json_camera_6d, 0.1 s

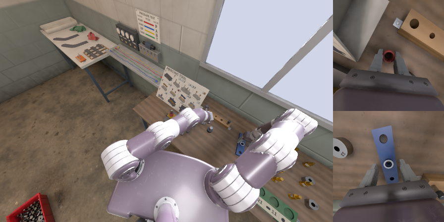R 562 232 860, 0 55 84, -88 -39 25, 60. L 301 75 989, 15 17 97, 93 32 -20, 32. Base. Camera 898, 0 -55 -84
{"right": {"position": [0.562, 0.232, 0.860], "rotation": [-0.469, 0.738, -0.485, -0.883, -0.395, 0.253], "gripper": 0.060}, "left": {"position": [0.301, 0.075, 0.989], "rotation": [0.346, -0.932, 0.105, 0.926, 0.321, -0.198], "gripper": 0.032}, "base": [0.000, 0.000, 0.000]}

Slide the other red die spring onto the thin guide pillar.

{"right": {"position": [0.562, 0.232, 0.860], "rotation": [-0.469, 0.738, -0.485, -0.883, -0.395, 0.253], "gripper": 0.060}, "left": {"position": [0.298, 0.061, 0.966], "rotation": [0.346, -0.932, 0.104, 0.926, 0.322, -0.199], "gripper": 0.019}, "base": [0.000, 0.000, 0.000]}
